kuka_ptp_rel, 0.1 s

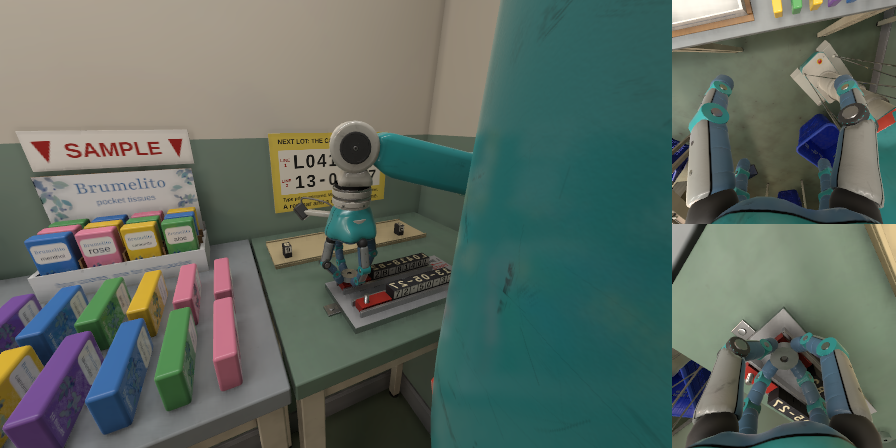R joints -3 58 -4 126 60 -103 155, 292 -416 40, 0 1 -100, -55 -84 0, 23, tips 0 -18 122, 19 0 122, 0 18 122, -17 0 122. L joints 89 55 -49 111 -71 110 -10, 378 179 345, 0 0 -100, 0 -100 0, 126, tips 0 73 123, 73 0 123, 0 -73 123, -73 0 123. Torso joints 503. Base. Head -60 22. Camera 123 -80 284, 47 -80 -37, -86 -50 0

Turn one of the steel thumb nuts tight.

R: PTP_REL {A1 0.05, A2 0.29, A3 -0.20, A4 -0.05, A5 0.17, A6 0.27, A7 -1.37}
R: GRIP(10.3)
R: SET_thumb({thumb_x 0.0, thumb_y -5.1, thumb_z 2.0})
R: SET_index({index_x 8.1, index_y 0.0, index_z 3.0})
R: SET_middle({middle_x 0.0, middle_y 8.1, middle_z 3.0})
R: SET_ring({ring_x -7.1, ring_y 0.0, ring_z 3.0})
L: PTP_REL {A1 0.01, A2 -0.04, A3 -0.02, A4 -0.05, A5 -0.02, A6 0.01, A7 -0.02}
